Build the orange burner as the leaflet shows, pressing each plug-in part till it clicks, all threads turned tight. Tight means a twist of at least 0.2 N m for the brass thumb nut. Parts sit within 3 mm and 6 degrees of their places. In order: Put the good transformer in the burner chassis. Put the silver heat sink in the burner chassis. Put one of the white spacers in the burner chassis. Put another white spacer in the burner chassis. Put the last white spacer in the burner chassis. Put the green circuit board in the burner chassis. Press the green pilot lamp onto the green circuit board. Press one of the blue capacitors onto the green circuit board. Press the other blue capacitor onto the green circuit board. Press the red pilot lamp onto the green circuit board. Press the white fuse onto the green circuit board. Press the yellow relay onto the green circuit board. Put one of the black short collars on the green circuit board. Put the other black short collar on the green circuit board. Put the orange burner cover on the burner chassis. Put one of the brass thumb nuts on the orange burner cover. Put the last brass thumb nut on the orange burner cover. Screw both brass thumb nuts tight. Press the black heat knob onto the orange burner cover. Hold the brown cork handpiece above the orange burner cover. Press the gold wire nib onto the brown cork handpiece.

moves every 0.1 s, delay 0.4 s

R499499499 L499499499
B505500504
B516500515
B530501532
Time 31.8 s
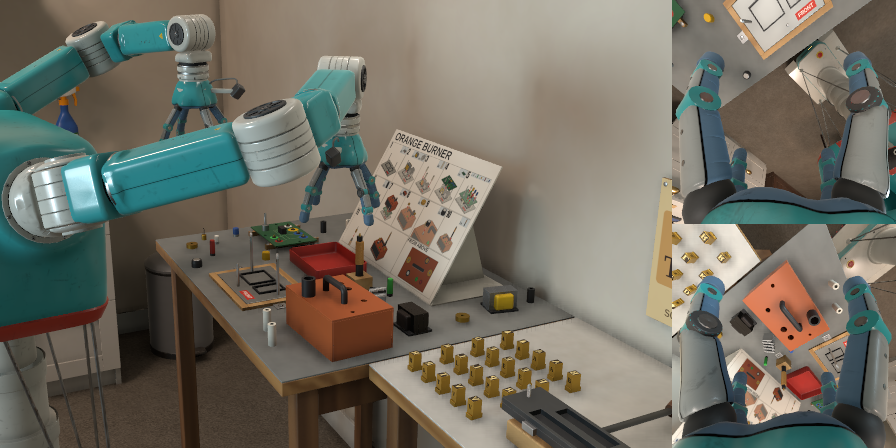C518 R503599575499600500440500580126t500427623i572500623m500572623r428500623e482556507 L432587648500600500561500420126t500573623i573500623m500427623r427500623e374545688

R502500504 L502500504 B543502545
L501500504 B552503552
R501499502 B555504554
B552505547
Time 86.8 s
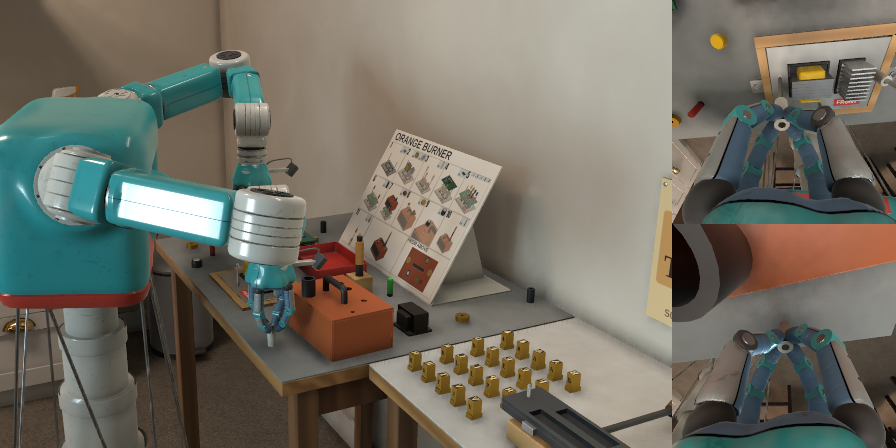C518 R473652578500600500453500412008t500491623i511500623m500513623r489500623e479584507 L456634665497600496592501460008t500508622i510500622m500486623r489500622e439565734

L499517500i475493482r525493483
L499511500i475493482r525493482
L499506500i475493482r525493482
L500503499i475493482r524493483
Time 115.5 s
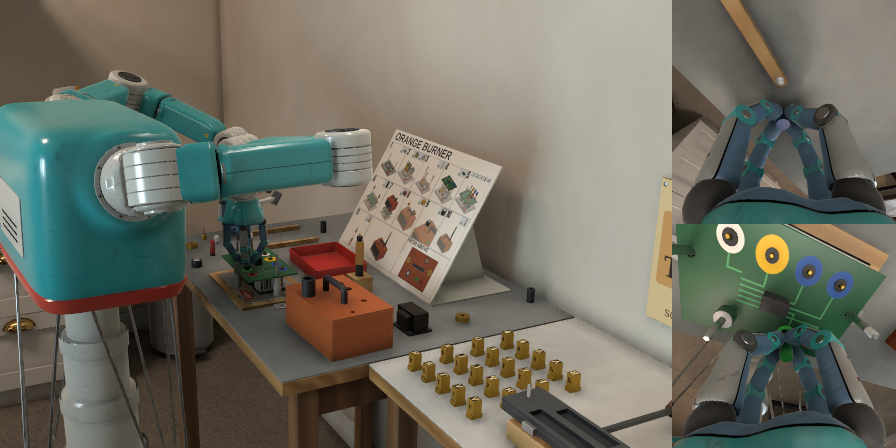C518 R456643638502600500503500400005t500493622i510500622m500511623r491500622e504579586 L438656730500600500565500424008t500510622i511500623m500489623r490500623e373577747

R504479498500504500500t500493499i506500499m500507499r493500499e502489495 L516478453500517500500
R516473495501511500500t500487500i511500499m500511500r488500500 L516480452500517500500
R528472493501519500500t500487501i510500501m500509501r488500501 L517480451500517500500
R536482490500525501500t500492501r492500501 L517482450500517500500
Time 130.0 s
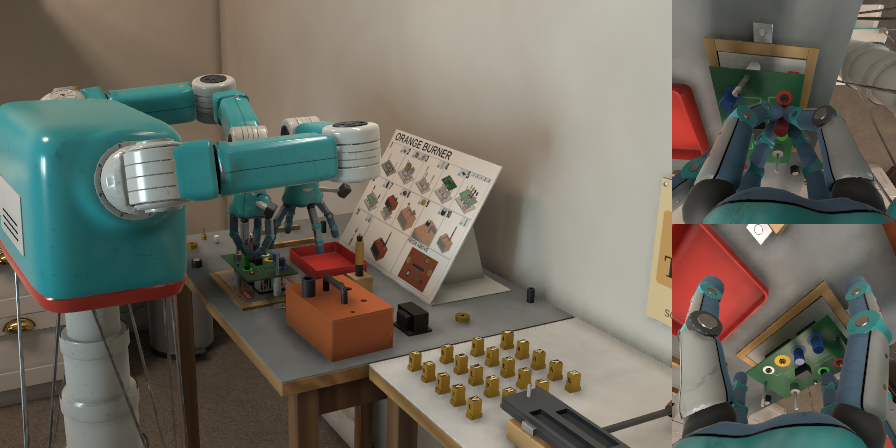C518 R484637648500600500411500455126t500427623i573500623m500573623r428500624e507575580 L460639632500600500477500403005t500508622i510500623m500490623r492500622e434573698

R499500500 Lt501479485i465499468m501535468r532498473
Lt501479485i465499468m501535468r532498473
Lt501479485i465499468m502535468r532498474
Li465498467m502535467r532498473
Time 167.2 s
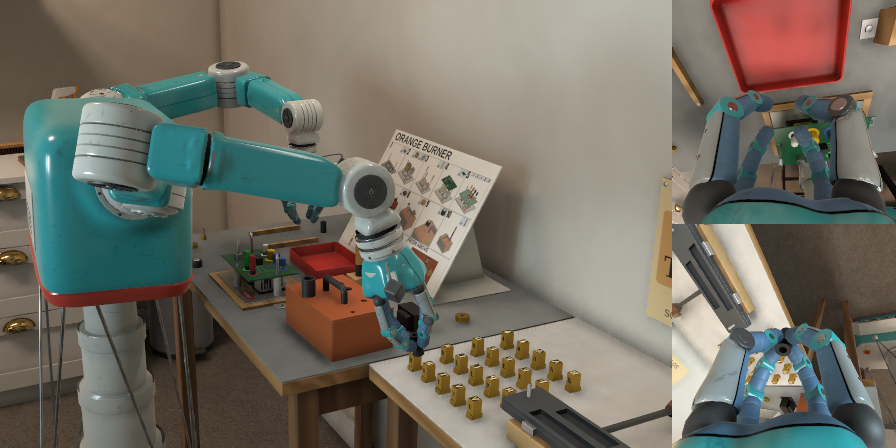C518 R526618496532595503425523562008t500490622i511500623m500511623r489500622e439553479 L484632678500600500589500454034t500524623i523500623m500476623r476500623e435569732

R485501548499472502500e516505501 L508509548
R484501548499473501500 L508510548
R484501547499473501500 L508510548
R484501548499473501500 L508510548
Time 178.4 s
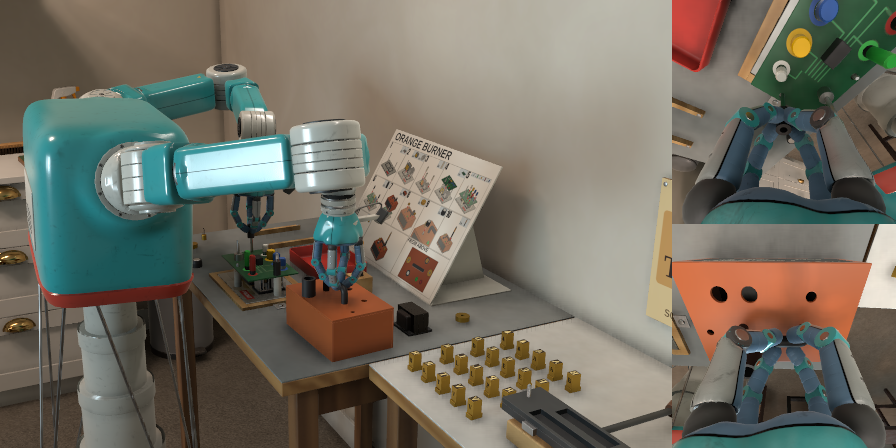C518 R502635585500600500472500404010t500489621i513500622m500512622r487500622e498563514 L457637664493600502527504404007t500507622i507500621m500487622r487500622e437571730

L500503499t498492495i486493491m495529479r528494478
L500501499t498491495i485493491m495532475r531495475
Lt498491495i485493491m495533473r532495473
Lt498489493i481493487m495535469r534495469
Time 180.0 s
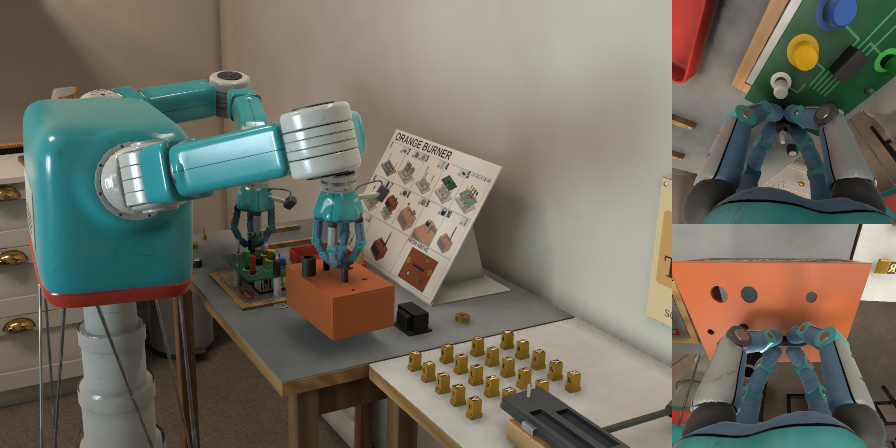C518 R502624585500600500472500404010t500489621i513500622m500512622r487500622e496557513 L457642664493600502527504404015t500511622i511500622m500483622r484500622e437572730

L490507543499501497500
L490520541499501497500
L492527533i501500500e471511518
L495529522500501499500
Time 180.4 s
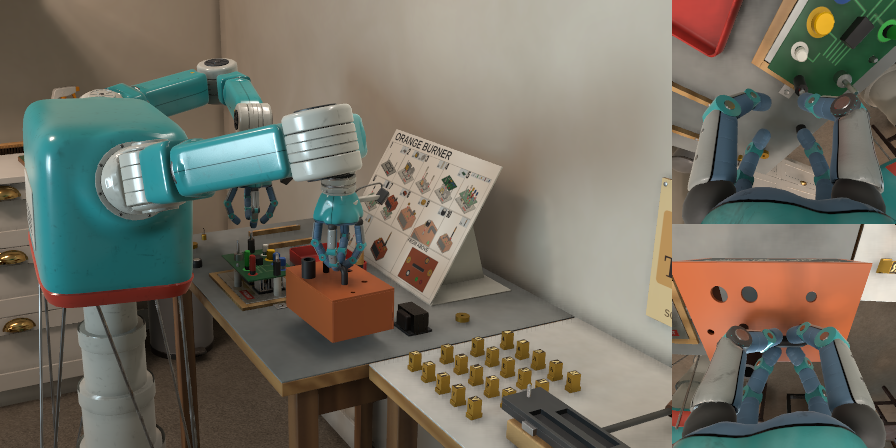C518 R502626585500600500472500404010t500489621i513500622m500512622r487500622e496558514 L454631676496600501527502404045t500528623i528500623m500470623r470500623e424567742

L498526511500501499500
L498519504
L499511500
Ri467501472r533501471
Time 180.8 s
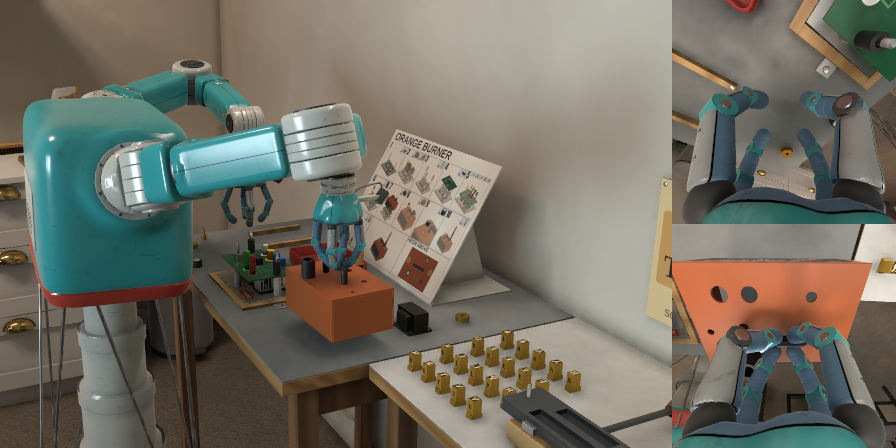C518 R502626585500600500472500404010t500489621i513500622m500512622r487500622e496558514 L450641692499600500526500403045t500529623i529500623m500470623r471500623e411572750

L499500500
hold
hold
hold
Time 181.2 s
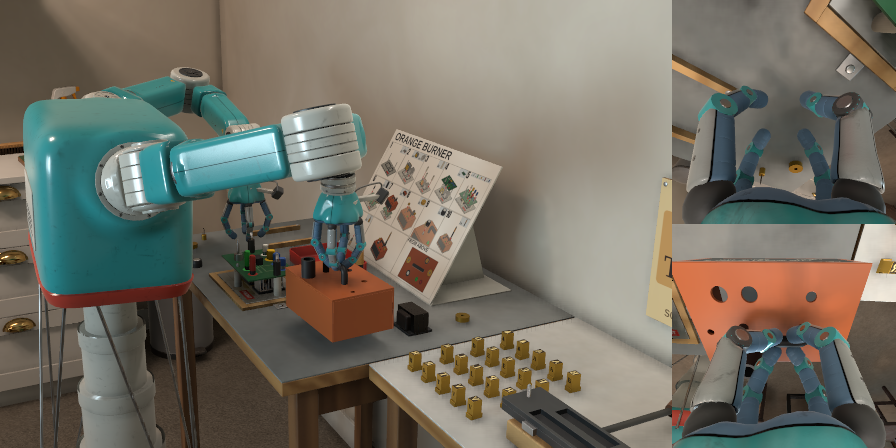C518 R502626585500600500472500404010t500489621i513500622m500512622r487500622e496558514 L450649694500600500525500403045t500529623i529500623m500470623r471500623e410576751

B500500501
B496500511
B489500528
R498497500 B483500545
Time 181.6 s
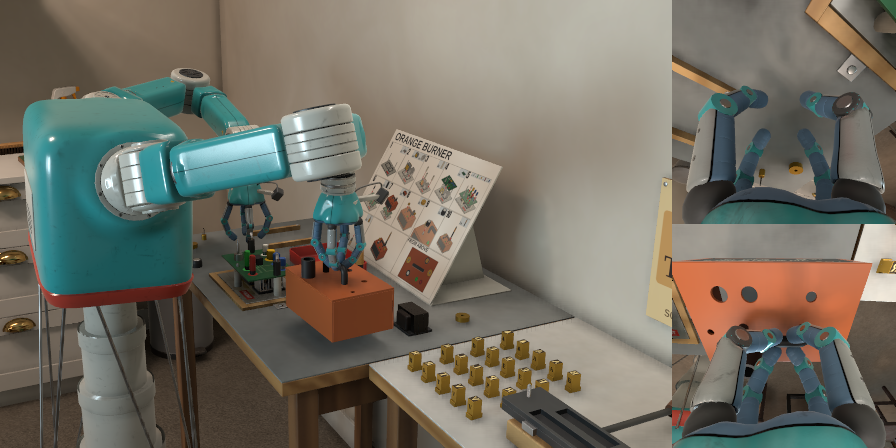C518 R502626585500600500472500404010t500489621i513500622m500512622r487500622e496558514 L450649694500600500525500403045t500529623i529500623m500470623r471500623e410576751

B479501555
L499499500 B479503559
R500499501 B482504557
Rt500520487i467501471r534501470 B487505548
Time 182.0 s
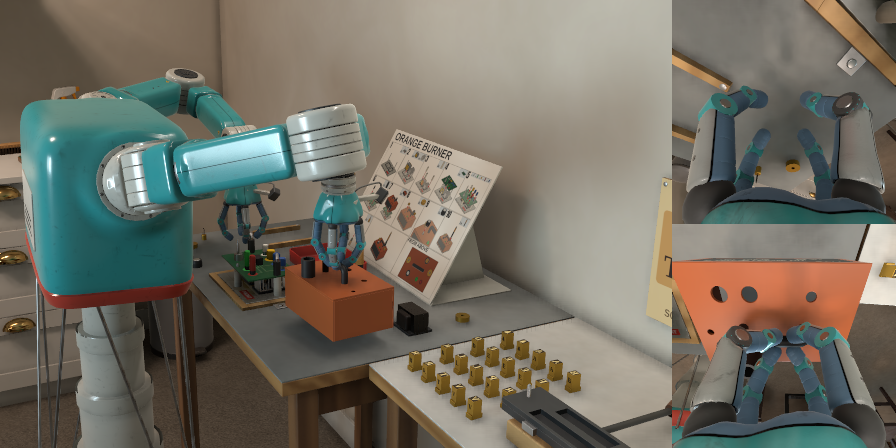C518 R501626588500600500477500403010t500489621i513500622m500512622r487500622e499558518 L443649695500600500530500405045t500529623i529500623m500470623r471500623e397576749

B494506531
hold
R501499499 L502499500
hold
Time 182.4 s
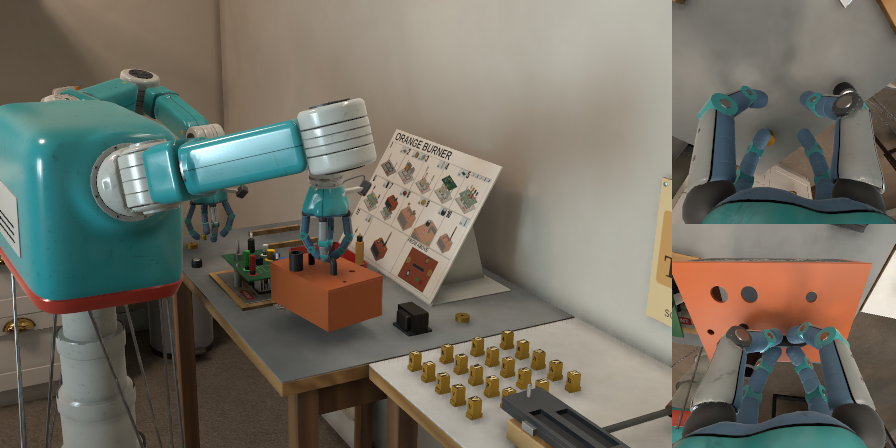C518 R496626599500600500491500400010t500489621i513500622m500512622r487500622e504558528 L423649696500600500543500410045t500529623i529500623m500470623r471500623e374576744

hold
hold
hold
hold
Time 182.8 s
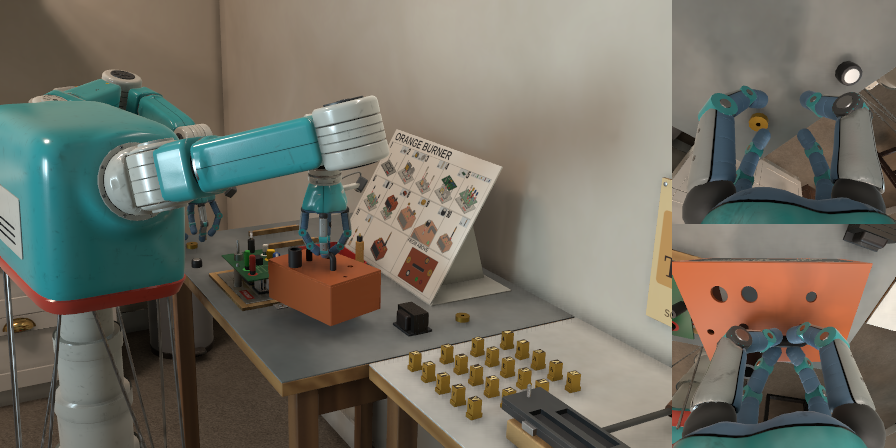C518 R496626601500600500494500400010t500489621i513500622m500512622r487500622e506558530 L421649696500600500545500411045t500529623i529500623m500470623r471500623e370576743

hold
R498487500500499500500 L495496508 B500500500
R498475502500496500500 L491496518500501500500
R493463507500487500500 L487501524
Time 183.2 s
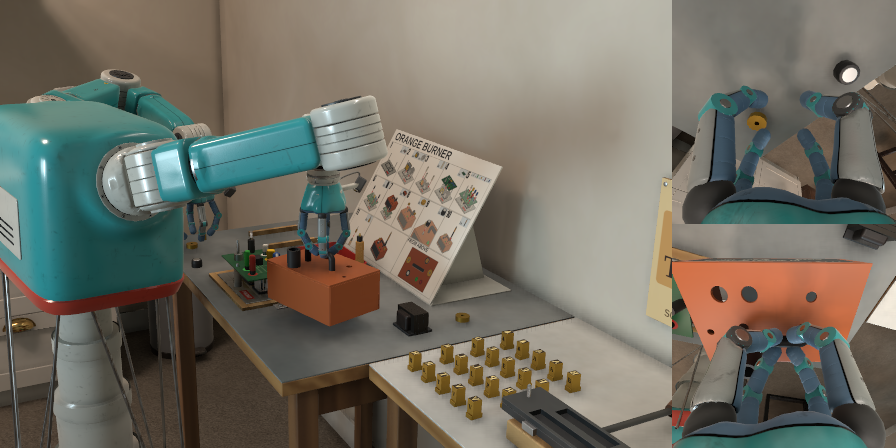C518 R496626601500600500494500400010t500489621i513500622m500512622r487500622e506558530 L421649696500600500545500411045t500529623i529500623m500470623r471500623e370576743

R490458512500478500500 L488508526500501500500
R489464516500473500500i467501471r534501470 L492512518
R487473518500470500500i467501471r534501470 L496512507
R486480518500468500500i467501471r534501470e502491522 L499507501
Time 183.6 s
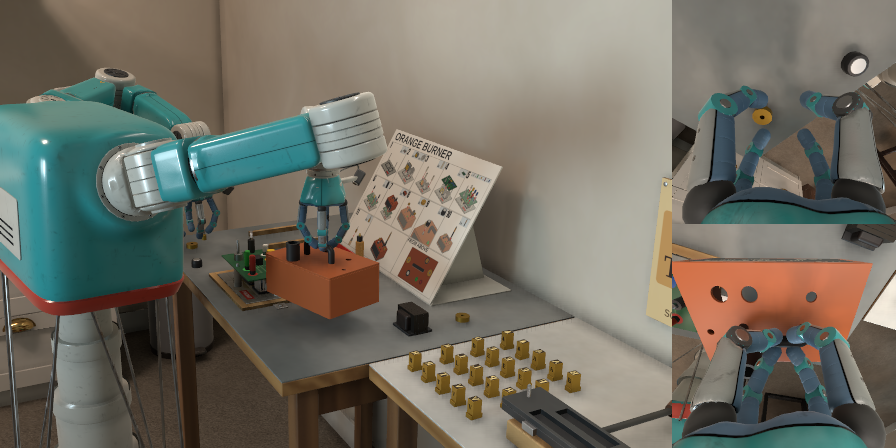C518 R495619602500600500499500400010t500489621i513500622m500512622r487500622e505555531 L418648701500600500545500411045t500529623i529500623m500470623r471500623e362574744

R486485518500468500500i467501471r534501470
R486488518500468500500i467501471r534501470
R486491518500468500500i467501471r534501470
R486493519500468500500t500520488i467501471r534501470
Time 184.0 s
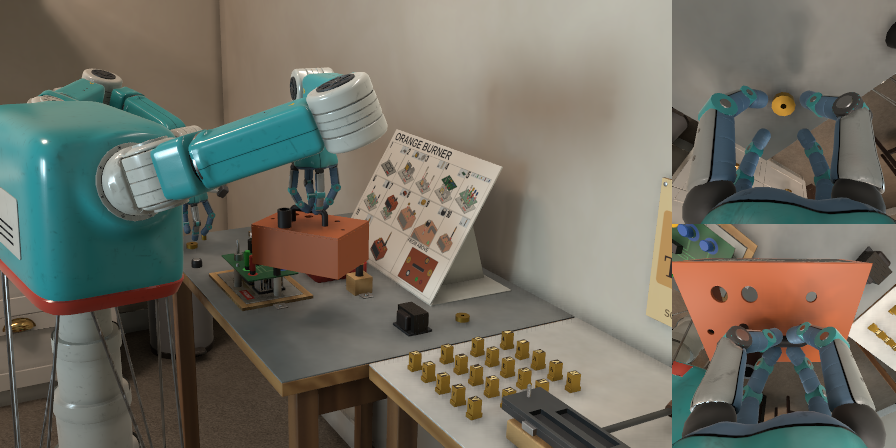C518 R490605609500600500540500409010t500489621i513500622m500512622r487500622e505550540 L415653708500600500544500410045t500529623i529500623m500470623r471500623e358576745

R486495519500468500500i467501471r534501470
R486496518501469500500i466501470r534501469
R487496518500469500500i466501470r534501469e500500523
R487497518500468500500i466501470r534501469
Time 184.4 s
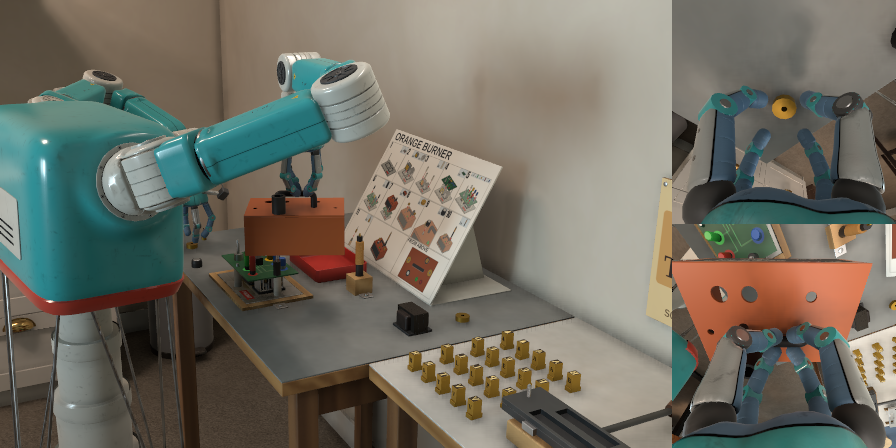C518 R484601618500600500579500439010t500489621i513500622m500512622r487500622e507550550 L415654708500600500544500410045t500529623i529500623m500470623r471500623e358576745

R486498518500468500500i466501470r534501469
R486500518500468500500i466501470r534501469
R486500518500468500500i466501470r534501469
R486501519500468500500i466502470r534501469
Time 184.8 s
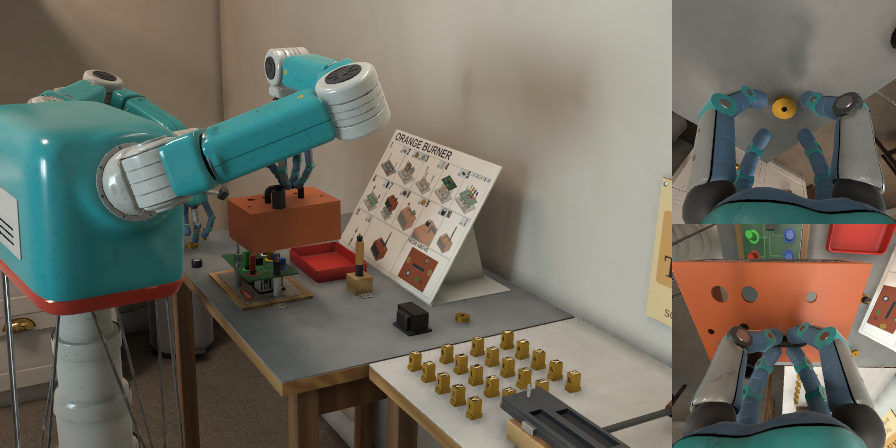C518 R477600627500600500599500489010t500489622i513500622m500512622r487500622e507551561 L415653708500600500544500410045t500529623i529500623m500470623r471500623e358576745

R486502518500468500500i466502471m500466473r534501469
R486503518500469500500i466502471r534502469e495505524
R486503518500469500500i466502471r534502469e494504523
R486504519500468500500i466502470r534502468e494507524
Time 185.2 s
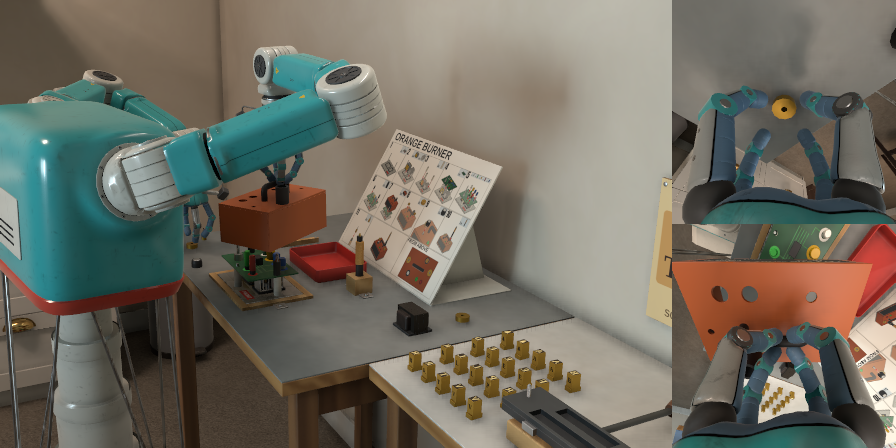C518 R471601636500600500593501537010t500489622i513500622m500512622r487500622e506554572 L415653708500600500544500410045t500529623i529500623m500470623r471500623e358576745

R487505518500469500500i466502471r534502469e494509523
R488506516500472500500i466502471r534502469e494508520
R490506513500477500500i466502471r534502469
R493508507500485500500i466502470r534502468
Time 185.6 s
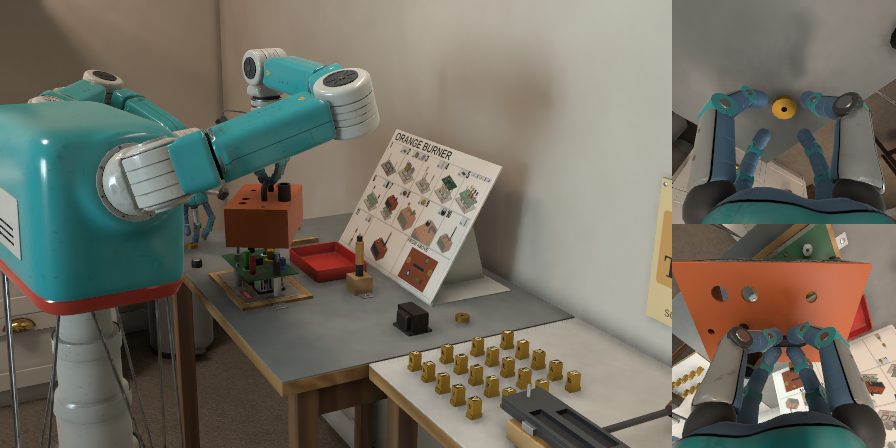C518 R466603643499600500569501572010t500489622i513500622m500512622r487500622e504557583 L415654708500600500544500410045t500529623i529500623m500470623r471500623e358576745

R496509503500493500500i466502470r534502468
R498505500i466502470r534502468
Ri466502470r534502468
R499498500i466502470r534502468 L499498499
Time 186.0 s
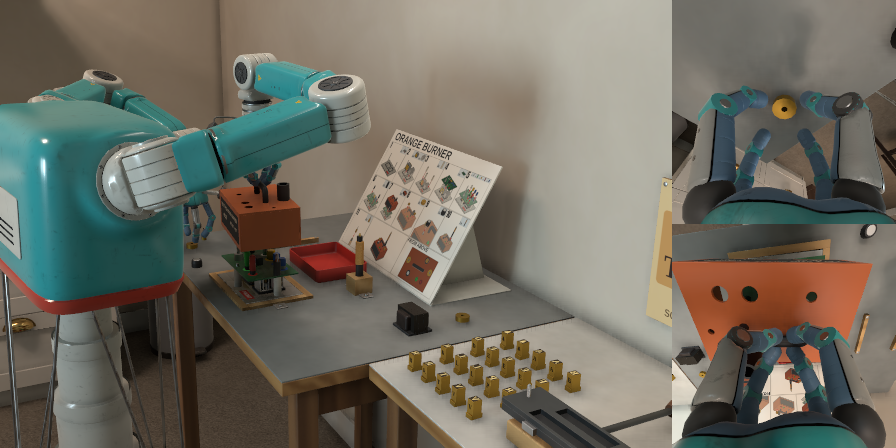C518 R462607650499600499537501593010t500489622i513500622m500512622r487500622e502560590 L415654708500600500544500410045t500529623i529500623m500470623r471500623e358576745

Ri466502470r534502468
R499498499i466502470r534502468 L499500499t500496500i496500500m500504500r503500500
R498499499499499499500i466502470r534502468 L499505500t500495500m500505500r504500500
R496500499t500519488i466502470r534502468 L499510500t500495500i496500500m500505500
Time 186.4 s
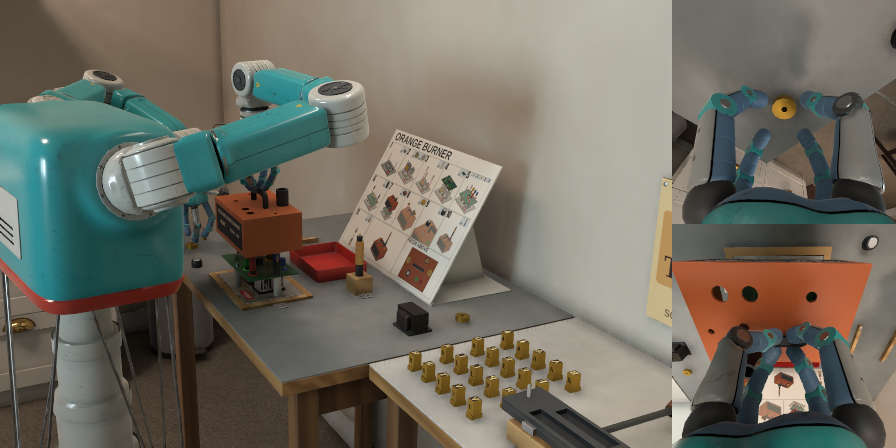C518 R461609650499600499533501594010t500489622i513500622m500512622r487500622e502561590 L415654708500600500544500410045t500529623i529500623m500470623r471500623e358576745

R497501500i466502470r534502468 L499510500t500495500i495500500m500505500r504500500
R499502499i466502470r534502468 L499508499t500495500m500505500r504500500
R499506499i466502470r534502468 Lt500495500i495500500m500505500r504500500
R499510499i466502470r535502468 Lt500495500i495500500m500505500r504500500
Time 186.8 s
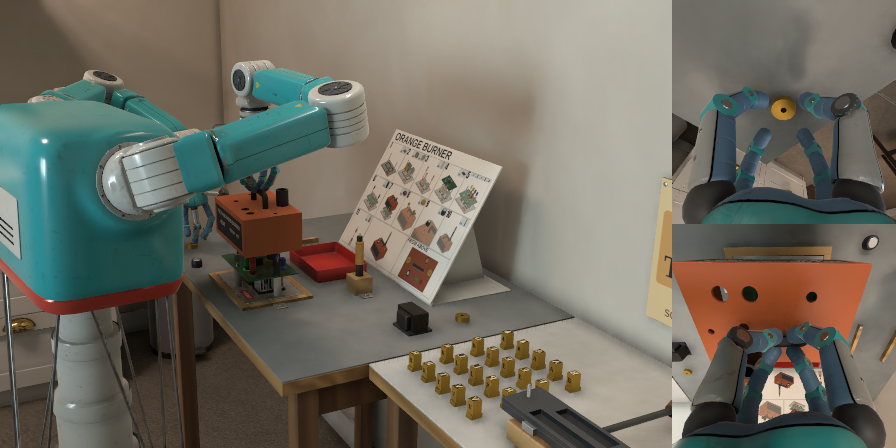C518 R460610650500600498533501595010t500489622i513500622m500512622r487500622e501561591 L415656708500600500544500410037t500525623i526500623m500474623r474500623e359578745

R499515500i466502470r535502468 Lt500495500i495500500m500505500r504500500
R500517500i466502470r535502468 Lt500495500i495500500m500505500r504500500
R500517500i466502470r535502468 Lt500495500i495500500m500505500r504500500
R499516499i466502470r535502468 Lt500500499i500500499m500500499r504500501
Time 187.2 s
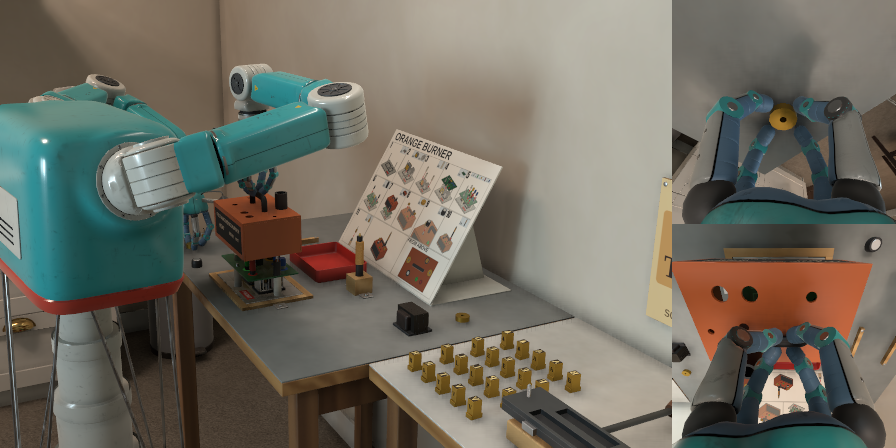C518 R460612650500600499533501595010t500489622i513500622m500512622r487500622e502563591 L415658707500600500544500410028t500520623i522500623m500479623r477500623e359579745

R499514499i466502470r535502468 Li500500499m500500499r504500500
R499511500i466502470r535502468 Lr505500500
R499508499i466502470r535502468 Lt500494498i493500498m500508497r507500497
R499506499i466502470r535502468 Lt500484493i479500489m500522489r519500489
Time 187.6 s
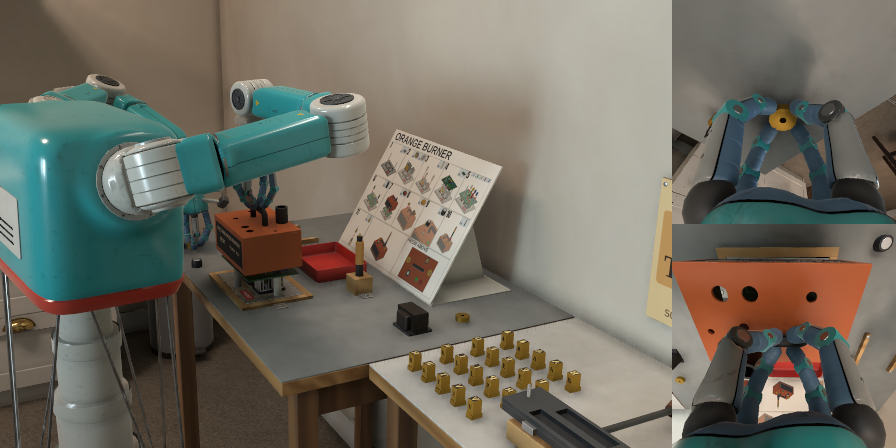C518 R460621650500600498533501594010t500489622i513500622m500512622r487500622e502568592 L415658707500600500544500410022t500516624i518500624m500481624r481500623e359579745

R500504500i466502470r535502468 Lt500479488i471500482m500529482r526500482
R500502500i466502470m500467473r535502468
Ri466502470r535502468 Lt500481489i473500483
Ri466502470r535502468 Lr525500484
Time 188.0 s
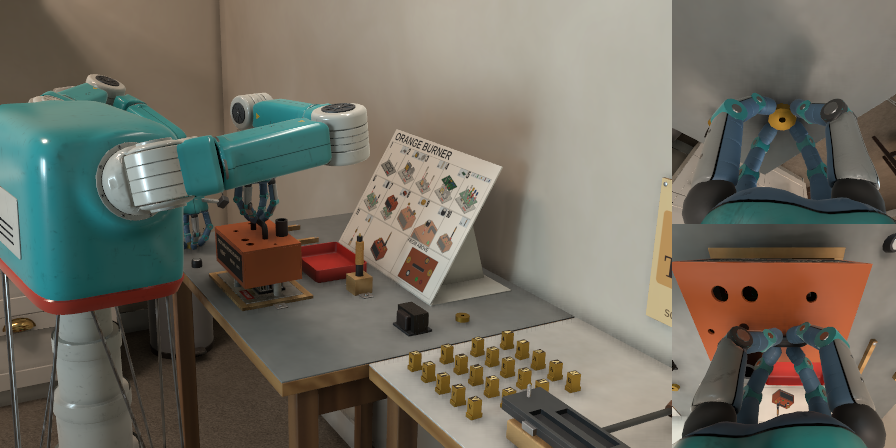C518 R460626650500600498533501595010t500489622i513500622m500512622r487500622e503571592 L415658707500600500544500410021t500516623i519500623m500482623r484500623e359579745

Ri466502470r535502468
Ri466502470r535502468
Ri466502470r535502468
R499499500499500500500i466502470r535502467
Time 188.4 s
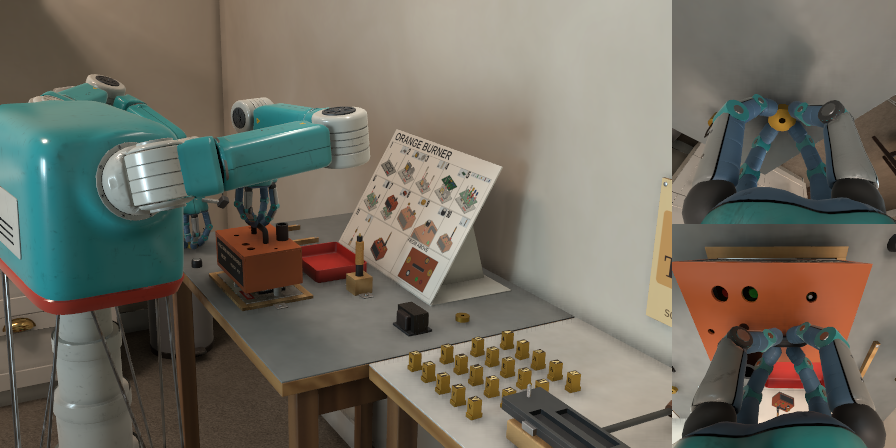C518 R461628650500600498533501595010t500489622i513500622m500512622r487500622e503572592 L415658707500600500544500410019t500515623i517500622m500483623r485500622e359579745

R500501501i466502470r535502467
R500502500i466502469r535502467
R500503499i466502469r535502467
R499503499i466502469r535502467
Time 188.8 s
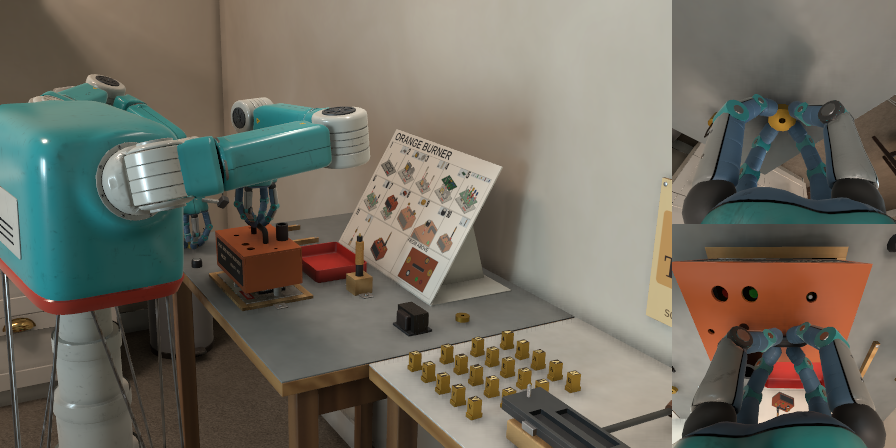C518 R460628650500600498533502594010t500489622i513500622m500512622r487500622e503572592 L415658707500600500544500410019t500515623i517500622m500483623r485500622e359579745

R499503500i466502469r535502467
R499503500i466502469r535502467 Lm501527483
R499503499i466502469r535502467
R499503499i466502469r535502467 Lm501527483
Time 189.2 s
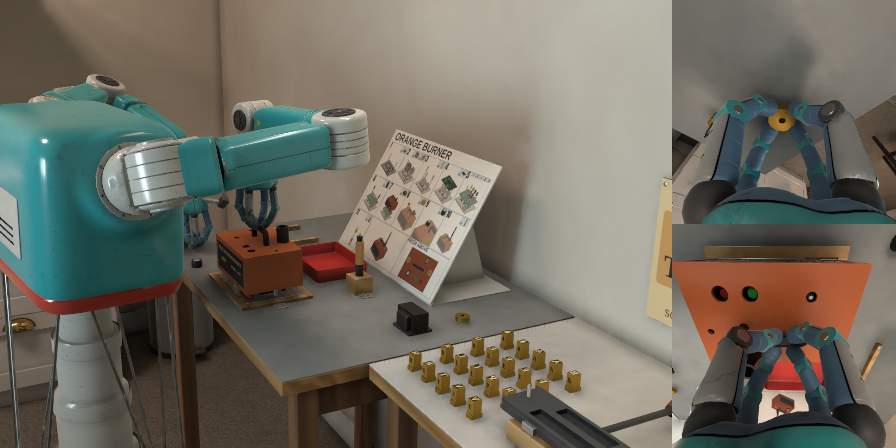C518 R461629650500600498533502594010t500489622i513500622m500512622r487500622e503573592 L415658707500600500544500410019t500515623i517500622m500483623r485500622e359579745

R499503500i466502469r535502467 Lm501527483r524500484
Ri466502469r535502467 Lm502527483
R499499499i466502469r535502467 Lm502527483
R499498499i466502469r535502467 Lm502527483
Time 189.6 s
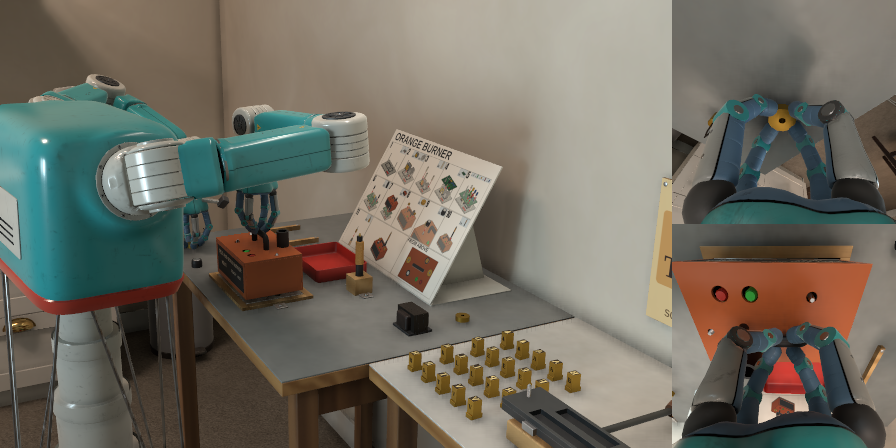C518 R461632650500600498533502595010t500489622i513500622m500512622r487500622e503574592 L415658707500600500544500410019t500515623i517500622m500483623r485500622e359579745

Ri466502469r535502467 Lm502527483
Ri466502469r535502467 Lm502527483
Rt500518489i466502470r535502467 Lm502527483
Ri466502470r535502467 Lm502527483
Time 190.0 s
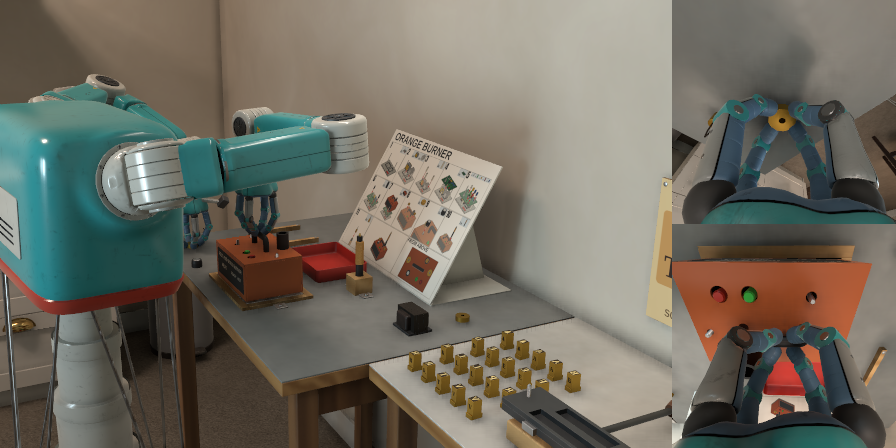C518 R461632650500600497533502595010t500489622i513500622m500512622r487500622e503574593 L415658707500600500544500410019t500515623i517500622m500483623r485500622e359579745

Ri466503470r535502467 Lm502527483
R500498499i466503470r535502467 Lm502527483
R501498500500500501500i466503470r535502467 Lm502527483
Ri466503470r535502467 Lm502527483
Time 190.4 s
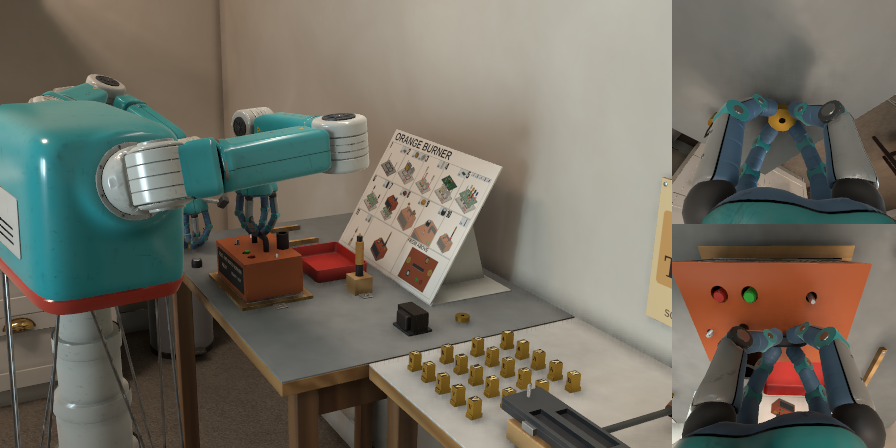C518 R461632650500600497533502595010t500489622i513500622m500512622r487500622e503574593 L415658707500600500544500410019t500515623i517500622m500483623r485500622e359579745

R499497501i466503470r535502467 Lm502527483
R498497500i466503470r535502467 Lm502527483
R497498499i466503470r535502467 Lt501482489m503527483
R498498498i466503470m500467474r535502467 Lt501482489m503527483
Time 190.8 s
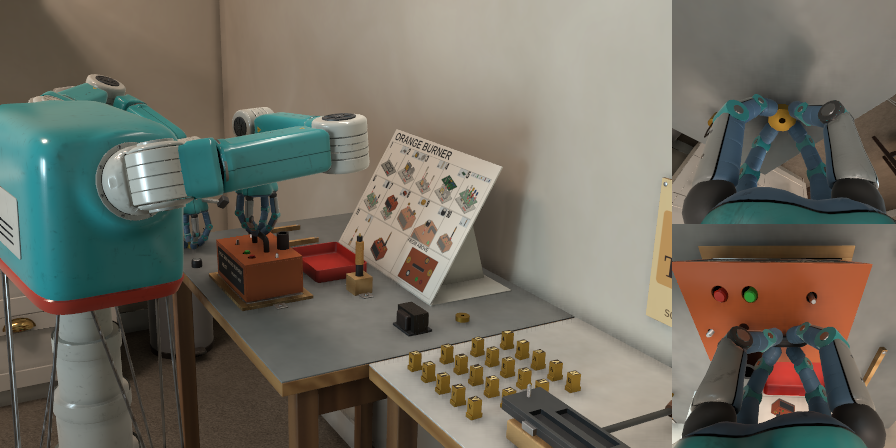C518 R461632650499600497533503595010t500489622i513500622m500512622r487500622e503575592 L415658707500600500544500410019t500515623i517500622m500483623r485500622e359579745

R499498498i466503470r535502467 Lt501482489m503527483
R500498498i466503469r535502467 Lt501482489m503527483
R501498499i466503469r535502467 Lt501482489m503527483
Ri466503469r535502466 Lt501482489m503527483
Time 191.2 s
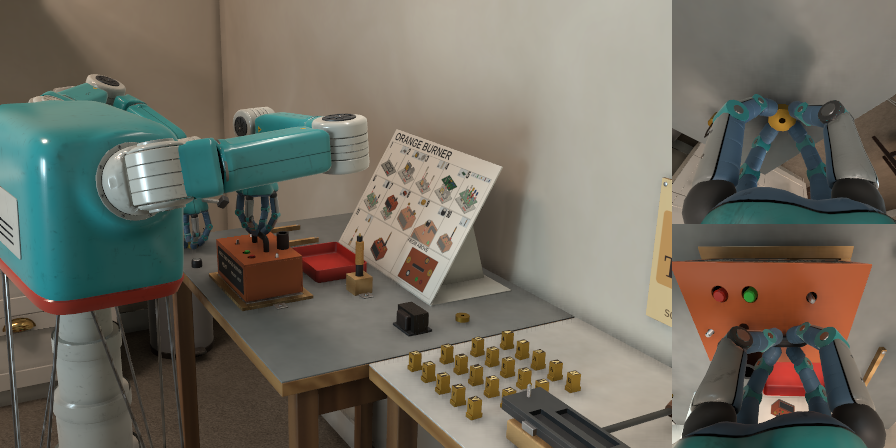C518 R461632650500600497533503595010t500489622i513500622m500512622r487500622e503575592 L415658707500600500544500410019t500515623i517500622m500483623r485500622e359579745

R499499500i466503469r535502466 Lt501482489m503527483
Ri466503469r535502466 Lt501482489m503527483
Ri466503469r535502466 Lt501482489m503527483
R499498500i466503469r535502466 Lt501482489m503527483
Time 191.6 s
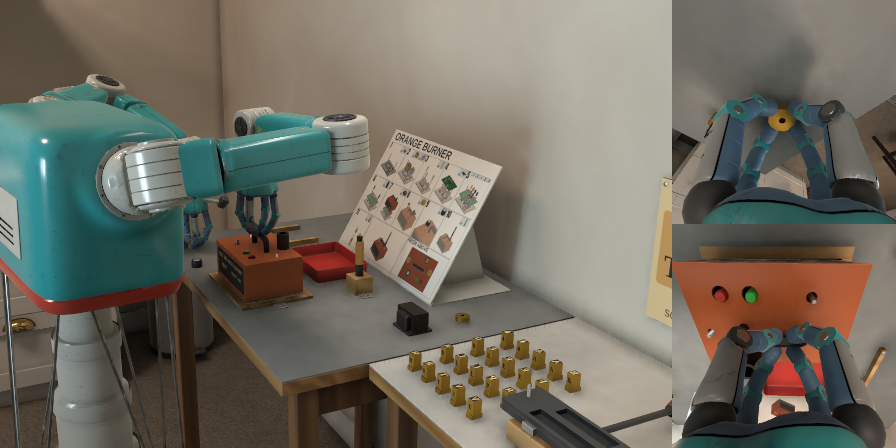C518 R461632650499600497533503595010t500489622i513500622m500512622r487500622e503575592 L415658707500600500544500410019t500515623i517500622m500483623r485500622e359579745

Ri466503469r535502466 Lt501482489m503527483
Ri466503469r535503466 Lt501482489m503527483
R499499499t500510495i478502486m500480488r523502484 L502496497t501483490i474499484m504525485r522499486
Rt500501500i498500499m500498499r502500499 L507490491500498500500t501484491i476499485m504524486r521499487
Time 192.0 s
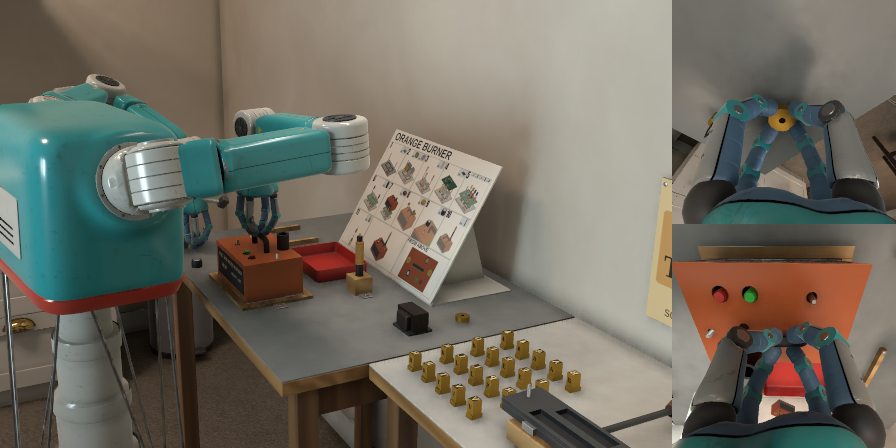C518 R461633650499600497533503595010t500489622i513500622m500512622r487500622e503575592 L415658707500600500544500410019t500515623i517500622m500483623r485500622e359579745

Rt500499500i501500500m500501500r499500500 L514484484500496500500t501485492i476499486m504523487r520499489
Rt500498500i503500500m500503500r497500500 L521479476500495500500t501485492i477499486m504522487r519499489
R502495498500502500500t500497500i504500500m500503500r496500500 L526477470500493500500t501486492i477499487m504522488
R508487495500506500500t500492500i508500500m500508500r492500500 L527477468501493500500t501486492i478499487m504521488r518499489
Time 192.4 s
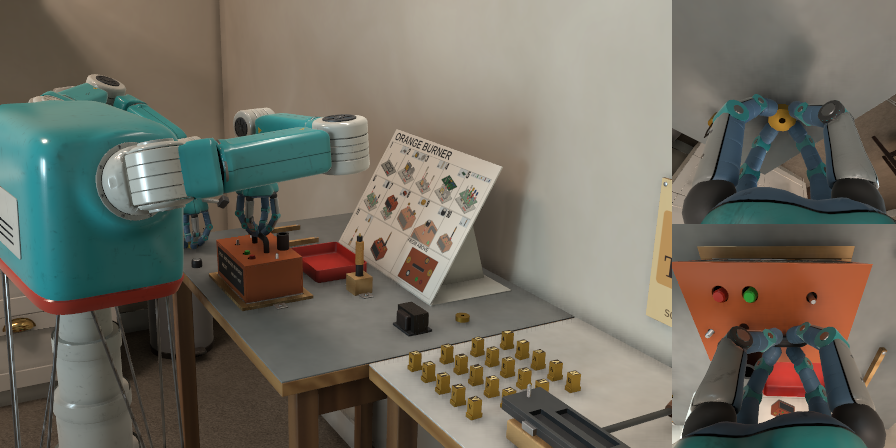C518 R461633650499600497533503595011t500488622i513500622m500513622r487500622e503575592 L416658707500600500545500410019t500515623i517500622m500483623r485500622e361579745

R517481491500514500500t500485500i514500500m500514500r486500500 L527477468501493500500t501486493m504521489r518499490
R528481485500524500500 L527477468500493500500t501486493i478499488m504521489
R537483481501530499500t500491501i509500501r491500501 L528478469500493500500t501486492m504521488r518499490e539490481
R540486480501532499500 L528479468500493500500t501485492i478499487m504521488
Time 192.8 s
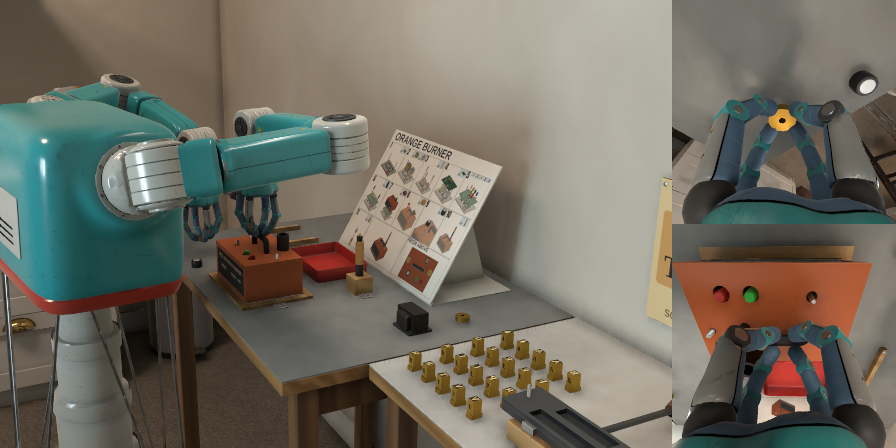C518 R462631650499600497535503594017t500485622i516500622m500516623r484500622e504573591 L426649696500600500552500415019t500515623i517500622m500483623r485500622e376578741

R539489479500533500500 L528479468500493500500t501485492i477499487m504522488r519499490
R539491480500533500500 L528479468500493500500t501485492m504522488r519499489
R539494480500532500500e505493468 L527482469500493500500t501485491i476499486m504523487r520499488
R539496480500532500500 L524486472500494499500t501484491m504523487
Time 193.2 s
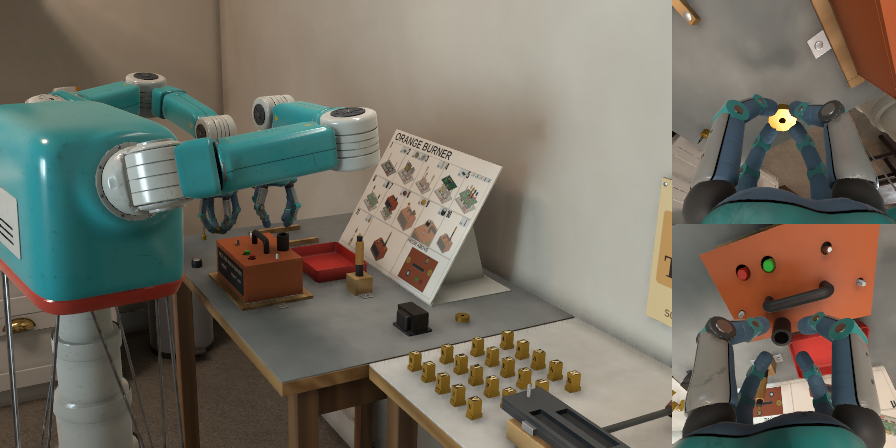C518 R475624643499600498567502574043t500471623i528500623m500528623r472500623e509570577 L439640682499600501561501421019t500515623i517500622m500483623r485500622e394574733

R538497480500532499500 L517492480500495499500t501484491i476499485m504524486r521499488
R538498480500532499500 L509502489t501484491i475499485m504524486r521499487
R539498481500532500500 L503505496t501483491m504525486r522499487
R539500481500532500500 L500503499t501483490i474499484m504525485
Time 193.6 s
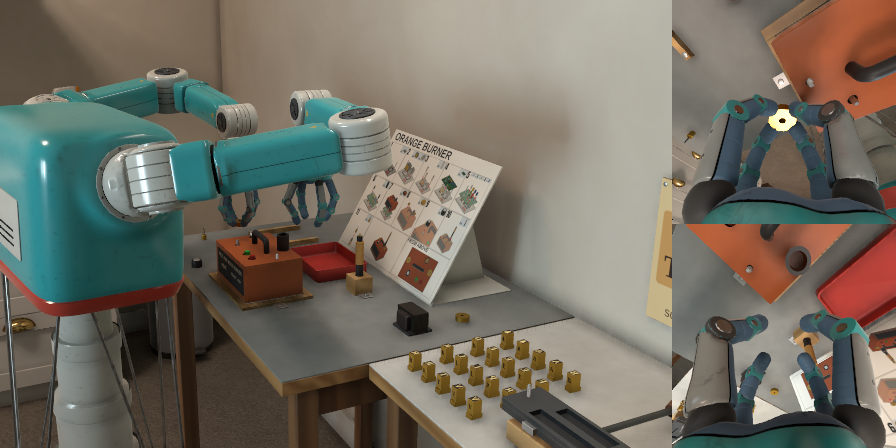C518 R493621635498600499594502533045t500471623i529500623m500529623r471500623e511567563 L452632669499600500569501428019t500515623i517500622m500483623r485500623e407570722

R539501480500532499500 Lt501483490m504526484r523499486
R539503480500532499500 Lt501482490i473499483m504526484
R539505480500532499500 Lt501482489m504527483r524499485
R538506481500532500500 Lt501482489i472499482m504527483
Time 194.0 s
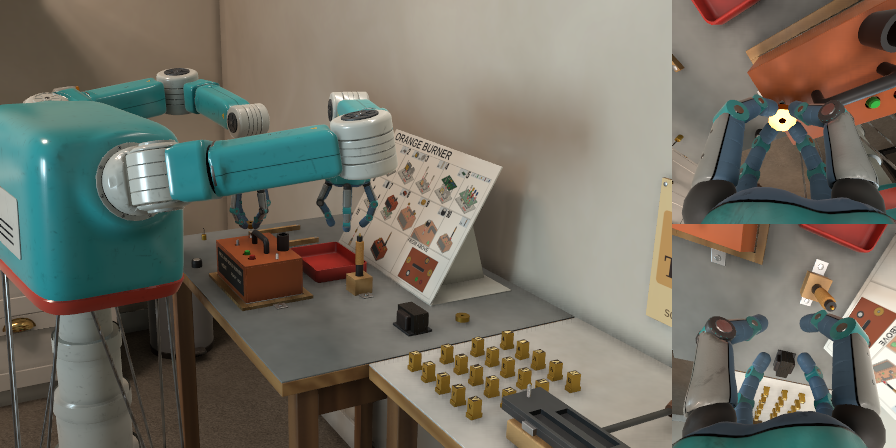C518 R511621626498600500599502484045t500471623i529500623m500529623r471500623e512567553 L456633665499600500572501430019t500515623i517500622m500483623r485500622e410571720

R538508481500532500500 Lt501481489m504527483
R539511480500531499500 Lt501481488i472499481m504528482r525499484
R539515480500531499500 Lt501481488m504528482
R539519481500532500500 Lt501481489m504528482
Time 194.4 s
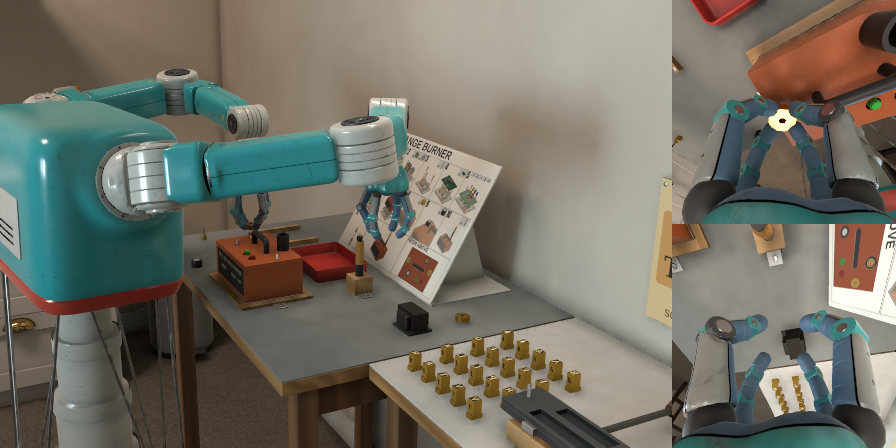C518 R529623618499600500579501439045t500471623i529500623m500529623r471500623e511569547 L456633665500600500572501430019t500515623i517500622m500483623r485500622e410572720

R537525482500531500500e501510505 Lt501481489m504528482r525499484
R532533484500527499500 Lt501481489m504528482r525499484
R525536488500520499500 Lt501481489m504528482r525499484
R515536492500512500500 Lt501481489i472499481m504528482r525499484
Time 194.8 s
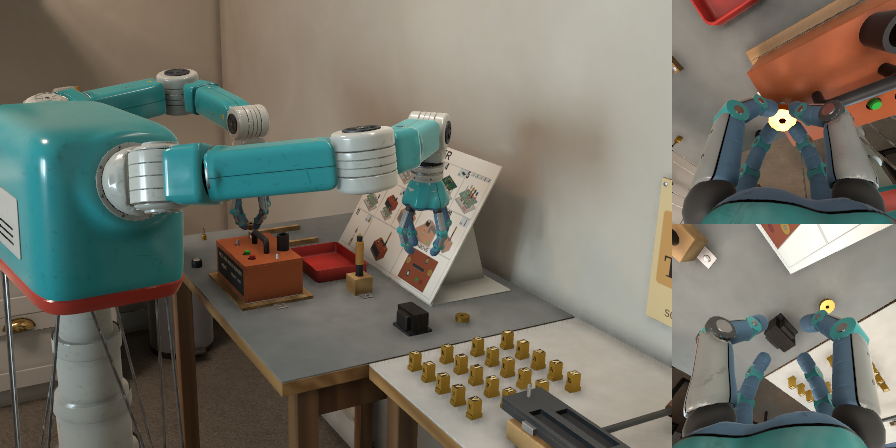C518 R546630609499600500541501409045t500471623i529500623m500529623r471500623e512573546 L456633665500600500572501430019t500515622i517500622m500483623r485500622e410572720

R507531496500506499500 Lt501481489i472499481m504528482r525499484
R501522499 Lt501481489i472499481m504528482r525499484
R499512500 Lt501481489i472499481m504528482r525499484
R499504500500500500500 Lt501481489i472499481m504528482r525499484
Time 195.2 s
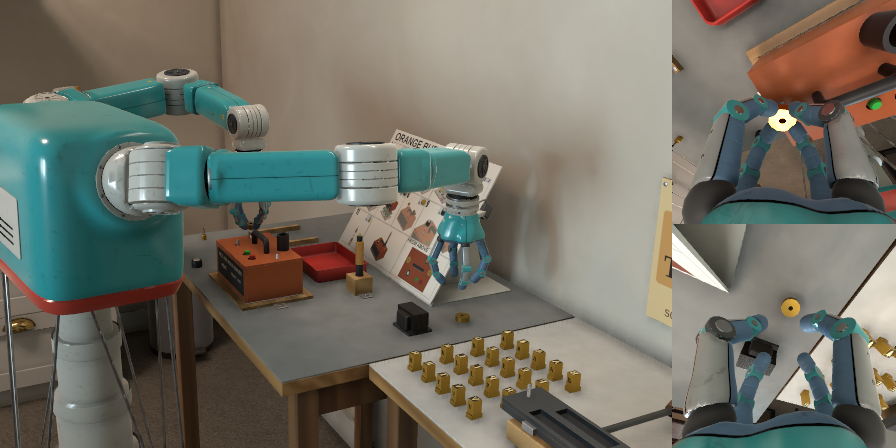C518 R559645603499600500506500400045t500471623i529500623m500529623r471500623e512580549 L456633665500600500572501430019t500515623i517500622m500483623r485500622e410571720

Lt501481489i472499481m504528482r525499484
Lt501481489i472499481m504528482r525499484
Lt501481489i472499481m504528482r525499484
Lt501481489i472499481m504528482r525499484
